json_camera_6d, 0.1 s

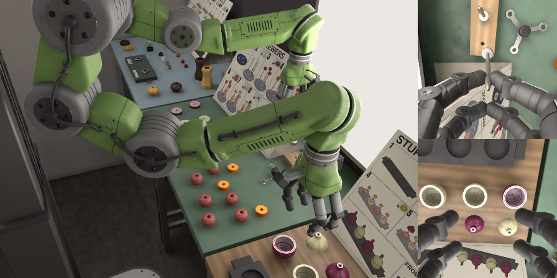R 199 152 788, 1 80 60, -42 -54 73, 56, tips 18 -36 147, 18 36 147, -18 36 147, -18 -36 147. L 245 -88 1136, 2 80 60, -93 24 -29, 1, tips 18 9 146, 18 -8 146, -18 -6 146, -18 6 146. Base. Camera 795, -1 -80 -59
{"right": {"position": [0.199, 0.152, 0.788], "rotation": [-0.909, 0.256, -0.329, -0.416, -0.538, 0.733], "gripper": 0.056, "thumb": [0.018, -0.036, 0.147], "index": [0.018, 0.036, 0.147], "middle": [-0.018, 0.036, 0.147], "ring": [-0.018, -0.036, 0.147]}, "left": {"position": [0.245, -0.088, 1.136], "rotation": [0.377, 0.549, -0.746, -0.926, 0.238, -0.292], "gripper": 0.001, "thumb": [0.018, 0.009, 0.146], "index": [0.018, -0.008, 0.146], "middle": [-0.018, -0.006, 0.146], "ring": [-0.018, 0.006, 0.146]}, "base": [0.000, 0.000, 0.000]}

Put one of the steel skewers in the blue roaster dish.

{"right": {"position": [0.199, 0.152, 0.788], "rotation": [-0.909, 0.257, -0.328, -0.416, -0.537, 0.734], "gripper": 0.056, "thumb": [0.018, -0.036, 0.147], "index": [0.018, 0.036, 0.147], "middle": [-0.018, 0.036, 0.147], "ring": [-0.018, -0.036, 0.147]}, "left": {"position": [0.191, -0.108, 1.143], "rotation": [0.467, 0.528, -0.709, -0.884, 0.285, -0.370], "gripper": 0.000, "thumb": [0.018, -0.004, 0.140], "index": [0.018, 0.011, 0.137], "middle": [-0.018, 0.011, 0.136], "ring": [-0.018, -0.011, 0.136]}, "base": [0.000, 0.000, 0.000]}
